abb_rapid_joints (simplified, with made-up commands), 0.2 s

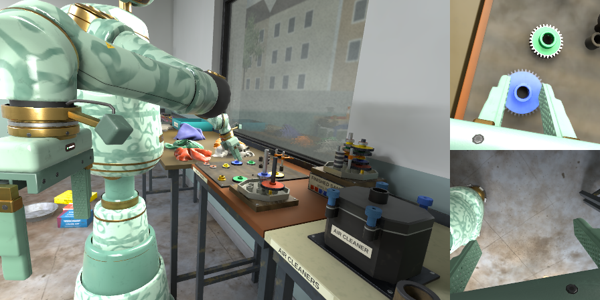R joints 70 14 97 117 67 123 6, 141 -580 165, 0 0 -100, 0 -100 0, 110. L joints 36 59 -64 106 48 -77 -80, 455 358 35, 46 19 -87, 38 -93 0, 35. Torso joints 442. Base. Camera 322 -858 338, 5 98 -21, 100 -4 6
T_ROB_R: MoveAbsJ [70.2,14.4,96.8,117.4,67.4,123.2,5.7], v10, fine, tool0;
T_ROB_R: g_MoveTo 110.0;
T_ROB_L: MoveAbsJ [35.9,59.0,-63.7,106.5,48.1,-77.4,-79.9], v10, fine, tool0;
T_ROB_L: g_MoveTo 34.9;
Set_torso [442.2];
Set_base [0.0,0.0,0.0];

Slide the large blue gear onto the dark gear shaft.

T_ROB_L: MoveAbsJ [35.4,58.4,-64.0,105.3,47.0,-76.2,-80.1], v40, fine, tool0;
Set_base [0.1,-0.1,0.0];
